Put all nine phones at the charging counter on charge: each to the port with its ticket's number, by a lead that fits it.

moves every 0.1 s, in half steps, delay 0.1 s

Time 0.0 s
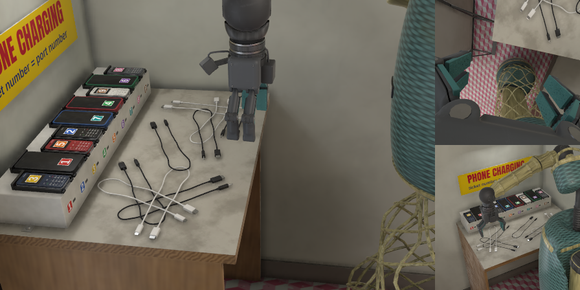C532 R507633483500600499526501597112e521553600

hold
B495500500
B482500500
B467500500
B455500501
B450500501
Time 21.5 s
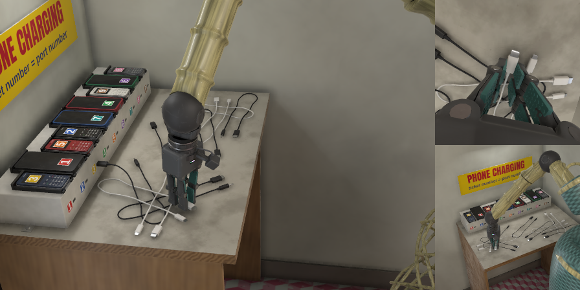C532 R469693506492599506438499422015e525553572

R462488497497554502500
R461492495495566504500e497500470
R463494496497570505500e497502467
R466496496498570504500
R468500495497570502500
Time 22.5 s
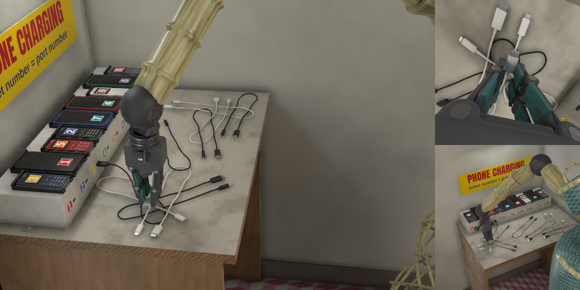C532 R451689505497600508404495528015e524553556

R466498496498570501500
R466498496497570500500
R468498495497570500500
R468498497497570500500
R468496495499570498500
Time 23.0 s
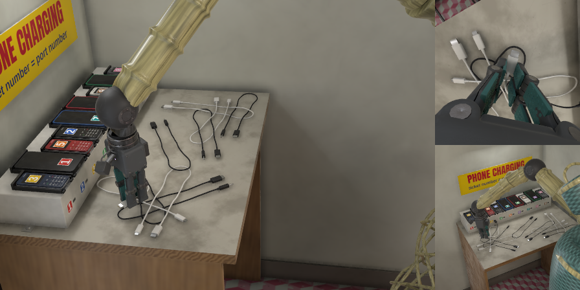C532 R441689503503600506447497585015e522559546

R466498496499570498500
R463500496499570498500e490530485
R458498495496564498500
R446498496496552498500
R442498497499534498500
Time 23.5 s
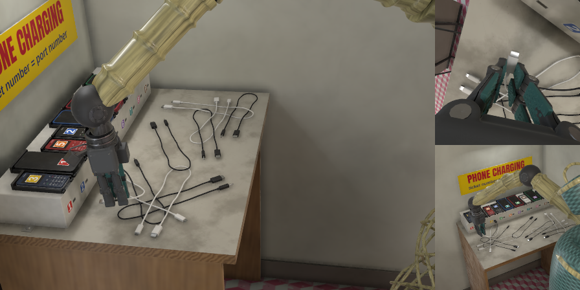C532 R430688502508600500507499600015e519569542

R450500498499514498500
R466500502499502498500
hold
hold
hold
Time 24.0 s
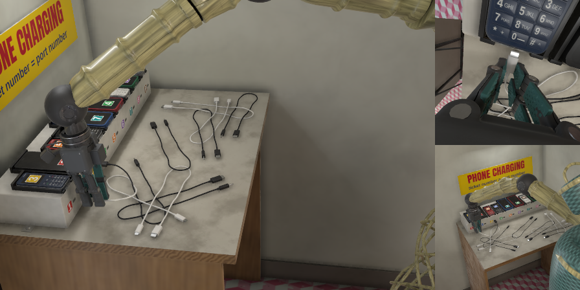C532 R420688503510600498518500598015e517578540

hold
hold
hold
R499500498
hold
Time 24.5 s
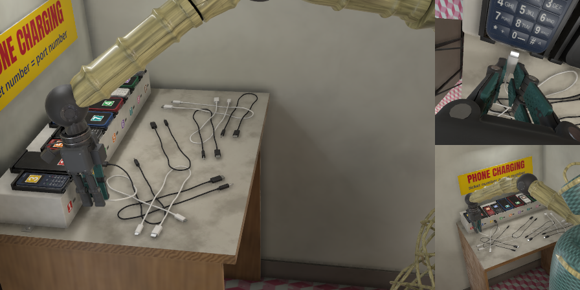C532 R421688503510600498518500598015e516578540

hold
hold
hold
R496498501499502498500
R491498502
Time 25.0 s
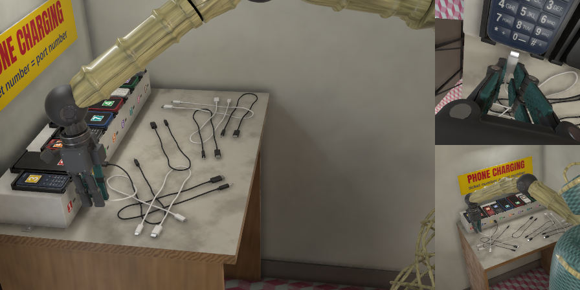C532 R420688502510599498518500598015e516579540

R488500501
R490500503
R491500502
R488498501
R487500503
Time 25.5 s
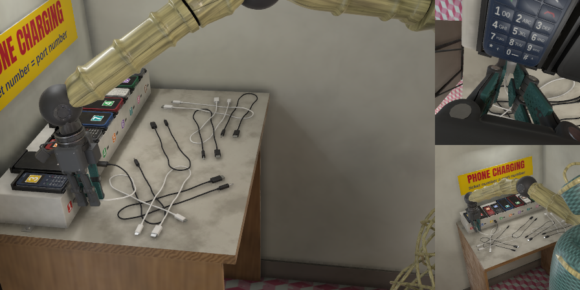C532 R417688503511599498518500598015e515583540

R482500504501500502500
R480502503501500504500
R475502504
hold
hold
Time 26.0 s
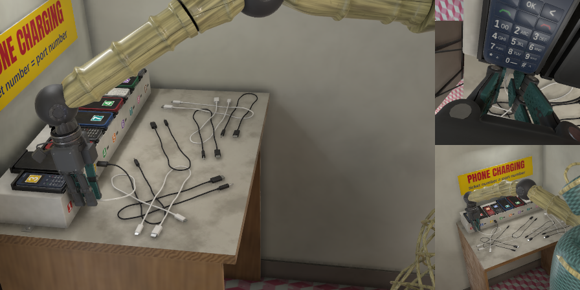C532 R415688503511599498519500598015e515587539

R494500502
R501500502
R501500502501500502500
hold
hold
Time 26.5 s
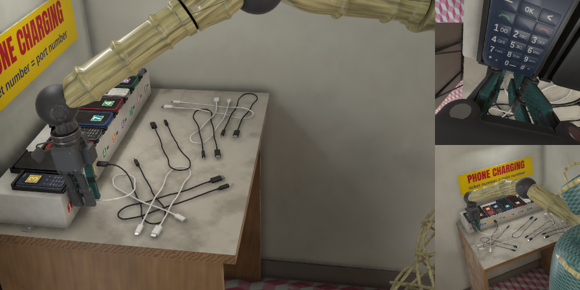C532 R415688503510600498518500598015e515585539

R501500502500500500515
hold
hold
hold
R502496499
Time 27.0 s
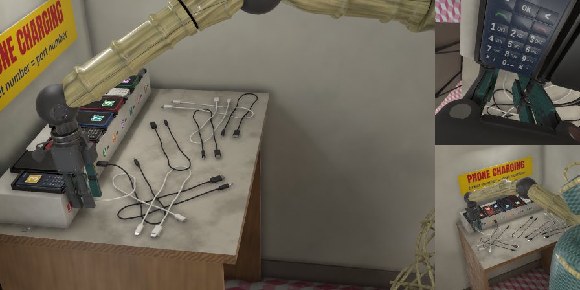C532 R415689504510599498518500598030e515584540

R506482501
R512470506
R520468520500504500500
R524478534502512499500
R528490555502528499500
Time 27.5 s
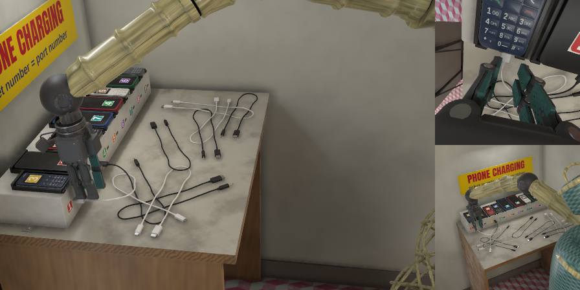C532 R419683507510600498522500597030e517574543

R533500568502542499500
R537502580502558499500
R542504589503568500500
R543506594503570500500e521444542
R542506592502570499500e521452542
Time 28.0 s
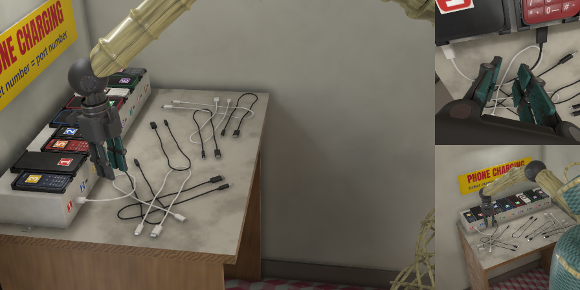C532 R428684527508600495564498576030e521562551

R541508588500564500500e518458539
R537510580500552500500
R531514565500532500500
R523520548498514501500
R513526530
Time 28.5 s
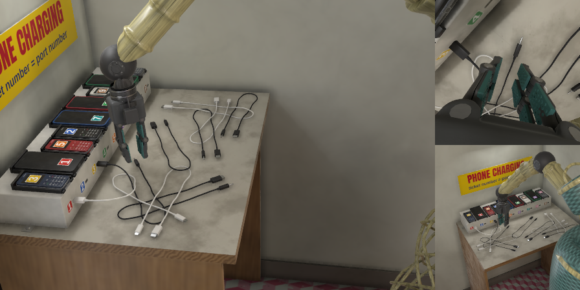C532 R438687548505600491592499540030e525551562

R507530515498500501500
R502520503
hold
hold
hold
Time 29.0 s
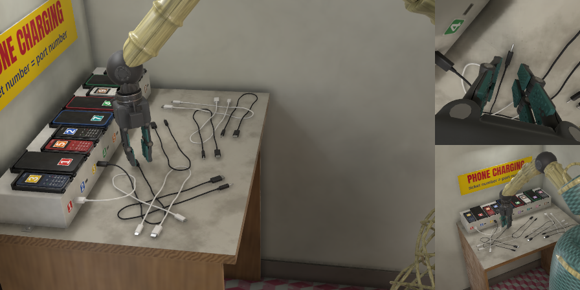C532 R439692551504599490592500539030e525553566

R499514498500500500491
R496528498
R498530497
R498522497
R500510497
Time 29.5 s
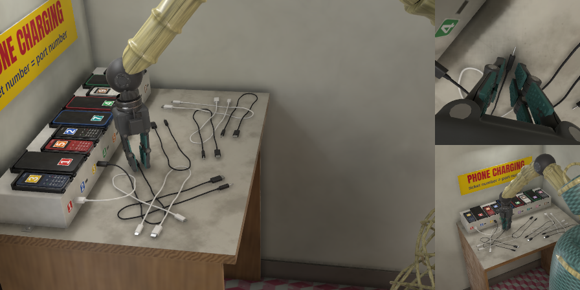C532 R439697550504599490592500539021e523556565

R502504499
hold
hold
R500504500500500500490
R500504500500500500490
R502504499500500500483
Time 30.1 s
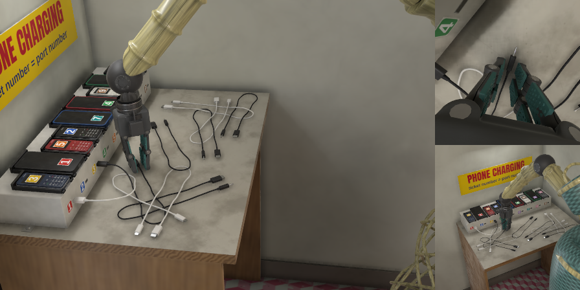C532 R439697550504599491592500539017e523557565

hold
hold
hold
R502490499
R502468499
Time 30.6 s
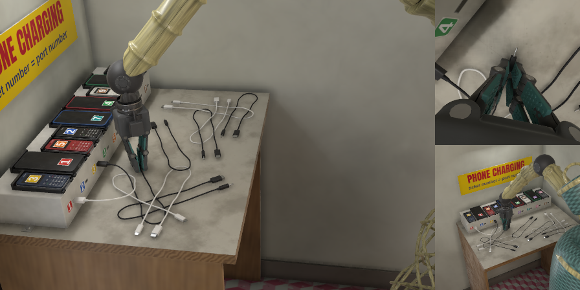C532 R439698550504600491592500539008e523557564

R499452498
R500450497500498500500
R498460484499494498500
R493468465500488500500
R489474440500474500500
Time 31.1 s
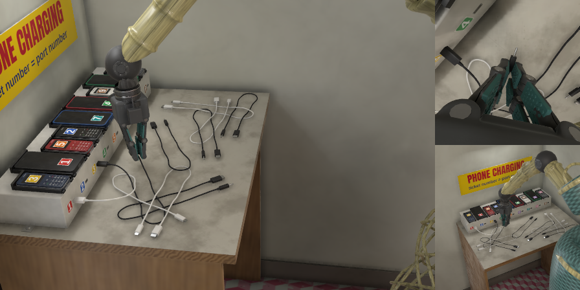C532 R438687548504599490591500542008e526550563

R486474414500456503500e496506475
R484476398500442503500
R483478394498436501500
R481480395498436501500
R481478398498438501500
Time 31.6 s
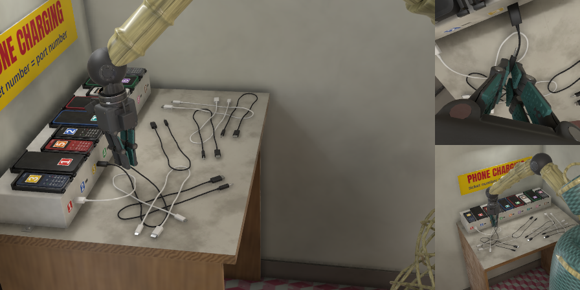C532 R434680524507599492562502579008e524554554

R486480407498444501500
R487482419498452501500
R491488436500464500500
R493492452502478499500
R485496471502490499500
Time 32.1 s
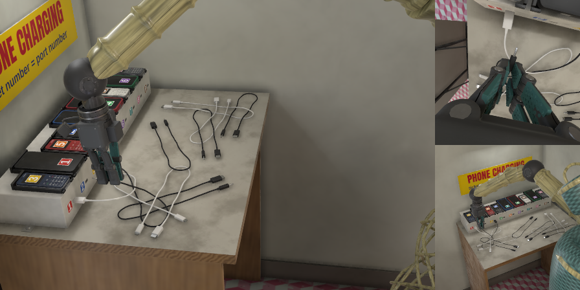C532 R430676503509600495524502597008e522559545

R471500492502494499500
R461502505
R456502509502500499500
R467500506
hold
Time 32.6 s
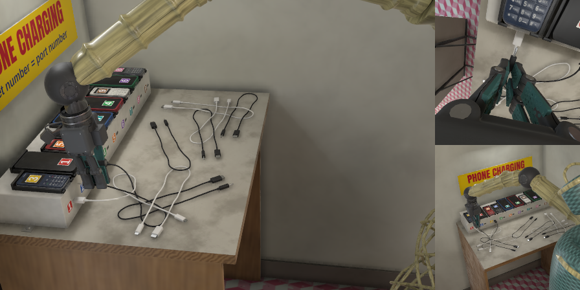C532 R422676501511599497518501598008e519569541

hold
hold
R500500500
hold
R493500495
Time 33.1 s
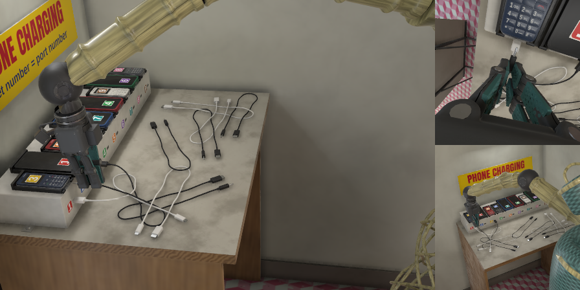C532 R420676501510599498518500598008e518572541

R489498493
R486500495
R489500499
R490498500
R491498502
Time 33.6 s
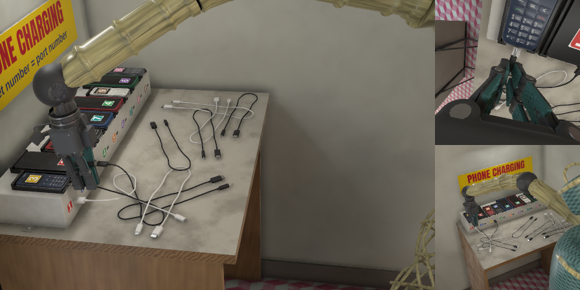C532 R418676500511599498518500598008e517575539

R488500501
R487502503
R487500503
R486502501501500502500
R484502502
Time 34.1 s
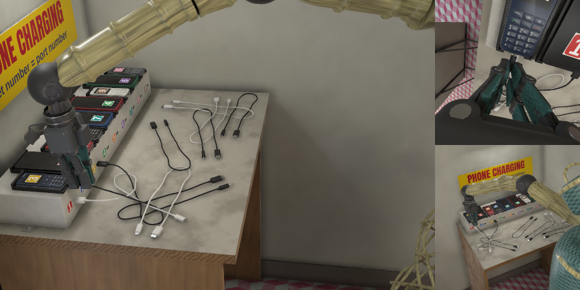C532 R415675501511599498518500598008e517579539

R484500502
R487500503500498503500
hold
R494502502
R498500501500500503500
